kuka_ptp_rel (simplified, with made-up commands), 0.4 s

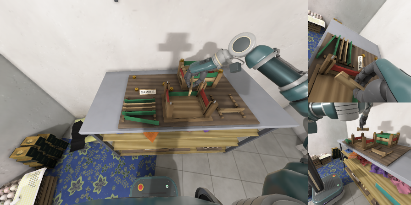R joints 82 65 -68 100 112 -72 -37, 515 -218 1016, 3 6 -100, 34 94 6, 3, tips 15 38 124, 23 56 125, 6 56 125, -10 42 56, -22 42 51. Torso joints 641. Base. Camera 129 -30 1358, 63 0 -77, -2 -100 -2

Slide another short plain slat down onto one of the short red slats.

PTP_REL {A1 -0.08, A2 -11.40, A3 -2.18, A4 -3.01, A5 1.44, A6 -1.35, A7 -6.40}
GRIP(0.0)
SET_torso({t1 0.8})
